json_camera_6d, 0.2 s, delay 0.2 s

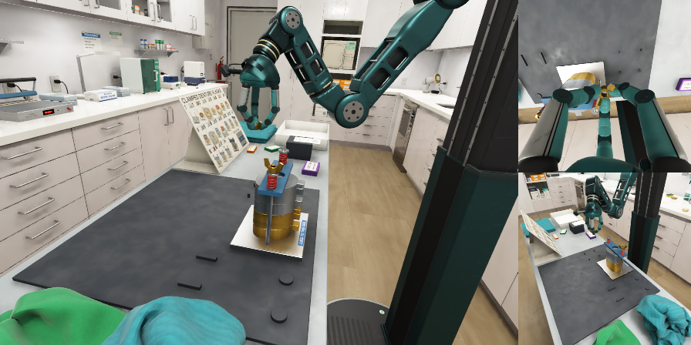R -6 -123 717, -7 93 37, 76 -20 62, 12, tips 0 -15 152, 13 8 152, -11 6 151. Base. Camera 1287, 5 -92 -38
{"arm": {"position": [-0.006, -0.123, 0.717], "rotation": [-0.650, -0.325, 0.687, 0.757, -0.196, 0.624], "gripper": 0.012, "thumb": [0.000, -0.015, 0.152], "index": [0.013, 0.008, 0.152], "middle": [-0.011, 0.006, 0.151]}, "base": [0.000, 0.000, 0.000]}

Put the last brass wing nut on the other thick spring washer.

{"arm": {"position": [0.061, -0.093, 0.682], "rotation": [-0.709, -0.299, 0.639, 0.703, -0.220, 0.677], "gripper": 0.029, "thumb": [0.001, 0.017, 0.130], "index": [-0.021, -0.018, 0.118], "middle": [0.021, -0.015, 0.123]}, "base": [0.000, 0.000, 0.000]}
